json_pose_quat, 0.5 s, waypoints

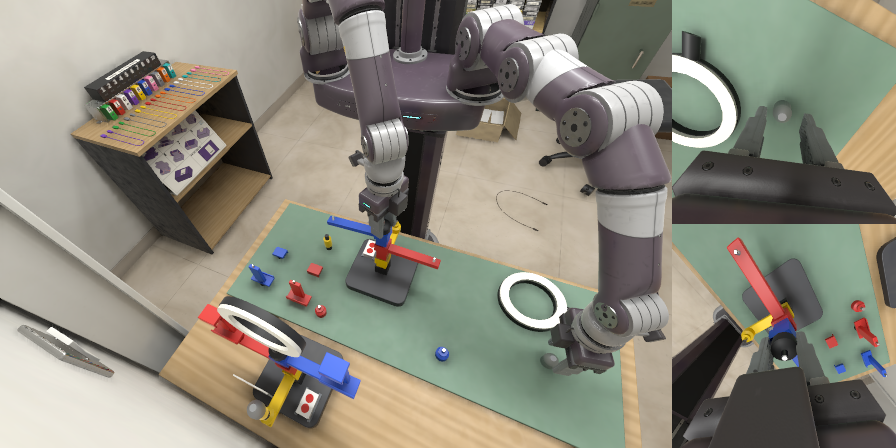R 401 91 212, 0 1 -100, 93 -36 0, 33. L 483 492 61, 0 1 -100, 98 19 0, 44. Base. Camera 809 227 765, -53 -33 -78, -41 90 -11
{"right": {"position": [0.401, 0.091, 0.212], "rotation": [0.002, -0.823, -0.567, -0.002], "gripper": 0.033}, "left": {"position": [0.483, 0.492, 0.061], "rotation": [0.001, -0.635, -0.773, -0.003], "gripper": 0.044}, "base": [0.000, 0.000, 0.000]}

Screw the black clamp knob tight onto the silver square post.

{"right": {"position": [0.401, 0.090, 0.211], "rotation": [0.002, -0.999, -0.034, -0.003], "gripper": 0.023}, "left": {"position": [0.482, 0.492, 0.061], "rotation": [0.001, -0.638, -0.770, -0.004]}}
